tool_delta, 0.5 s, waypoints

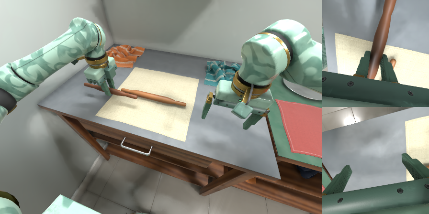R 192 315 216, 0 100 0, -95 0 31, 110. L -209 355 389, 0 100 0, 32 0 95, 23. Base. Head 18 50. Camera 1189, 0 77 64, 100 0 0

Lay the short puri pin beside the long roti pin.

R500500500500500500500 L380508507500499500477
